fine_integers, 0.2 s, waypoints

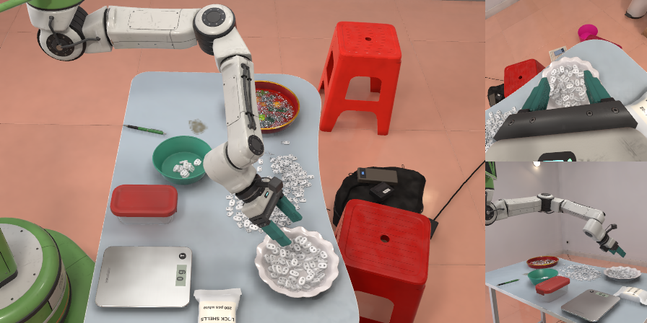R 433 -669 151, 27 -69 -67, -93 -36 0, 66. Camera -227 -1106 1182, 52 46 -72, 70 -72 4
43312,-66862,15098,20712,-14243,9255,6633

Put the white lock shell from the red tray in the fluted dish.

43321,-66776,15360,20759,-14228,9239,9400
